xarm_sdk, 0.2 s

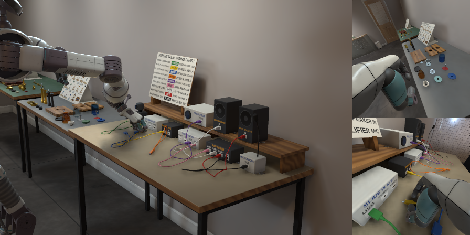R 812 -32 808, 37 4 -93, 11 -99 0, 11, tips 24 36 134, 26 80 135, 9 54 93. L 569 513 1036, 25 0 -97, 0 -100 0, 11, tips 24 -36 133, 26 -80 135, 8 -54 93. Base. Camera -507 -2199 1571, 57 78 -26, 81 -59 0
right.set_servo_cartesian([811.9, -32.2, 808.3, 180.0, -22.0, 6.3])
right.set_gripper_position(77)
right.move_thumb(24.2, 36.1, 133.5)
right.move_index(25.9, 80.3, 135.2)
right.move_middle(8.8, 54.1, 93.2)
left.set_servo_cartesian([569.1, 513.4, 1035.9, 179.8, -14.2, 0.0])
left.set_gripper_position(79)
left.move_thumb(24.1, -35.8, 133.2)
left.move_index(25.9, -80.2, 135.0)
left.move_middle(8.5, -54.2, 93.1)
base.move(0.0, 0.0, 0.0)

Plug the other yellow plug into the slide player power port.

right.set_servo_cartesian([813.4, -32.1, 798.3, 179.8, -22.4, 6.3])
right.set_gripper_position(76)
right.move_thumb(24.3, 35.8, 133.1)
right.move_index(25.8, 80.7, 135.2)
right.move_middle(8.0, 54.6, 93.1)
left.set_servo_cartesian([568.6, 513.0, 1036.3, 179.8, -14.2, -0.1])
left.move_thumb(24.2, -36.0, 133.0)
left.move_index(25.5, -80.5, 135.6)
left.move_middle(8.5, -54.2, 93.2)
base.move(0.0, 0.1, 0.0)
